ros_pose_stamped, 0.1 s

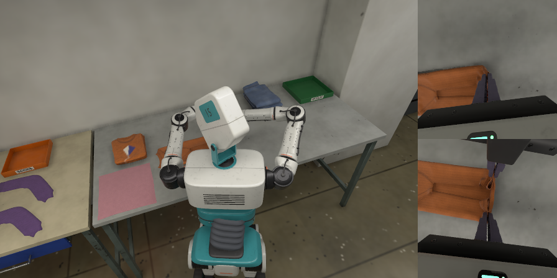R 456 4 863, 22 18 -96, 39 -92 -8, 4. L 579 56 861, 6 11 -99, 38 -92 -8, 4. Base. Camera -682 -54 1936, 73 11 -67, 8 -99 -8
right_pose: {position: {x: 0.4558, y: 0.0039, z: 0.8635}, orientation: {x: -0.971, y: -0.190, z: -0.128, w: 0.069}}
right_gripper: {position: 0.0041}
left_pose: {position: {x: 0.5790, y: 0.0560, z: 0.8613}, orientation: {x: -0.979, y: -0.193, z: -0.038, w: 0.048}}
left_gripper: {position: 0.0043}
base: {forward: 0.0000, left: 0.0000, turn_left: 0.000}

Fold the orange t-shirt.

right_pose: {position: {x: 0.4481, y: 0.0246, z: 0.8825}, orientation: {x: -0.971, y: -0.189, z: -0.126, w: 0.075}}
right_gripper: {position: 0.0029}
left_pose: {position: {x: 0.5704, y: 0.0781, z: 0.8803}, orientation: {x: -0.980, y: -0.193, z: -0.040, w: 0.042}}
left_gripper: {position: 0.0027}
